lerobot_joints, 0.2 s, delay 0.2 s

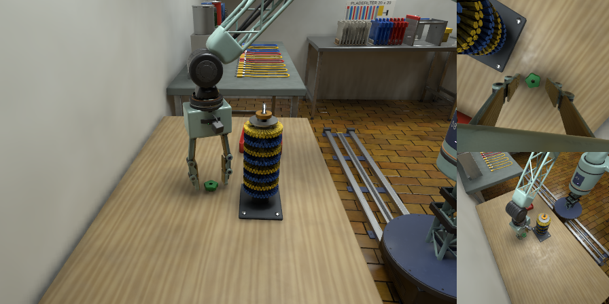R joints -14 66 67 0 47 -96, 987 243 41, 0 0 -100, 94 35 0, 75. Torso joints 157. Camera 876 1003 561, 6 -87 -49, -100 -6 -2
{"j1.pos": -14.2, "j2.pos": 66.1, "j3.pos": 66.8, "j4.pos": 0.1, "j5.pos": 47.1, "j6.pos": -96.5, "grip.pos": 43, "t1.pos": 156.9}

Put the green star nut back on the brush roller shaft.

{"j1.pos": -14.2, "j2.pos": 66.7, "j3.pos": 66.9, "j4.pos": 0.1, "j5.pos": 46.3, "j6.pos": -96.5, "grip.pos": 43, "t1.pos": 157.0}
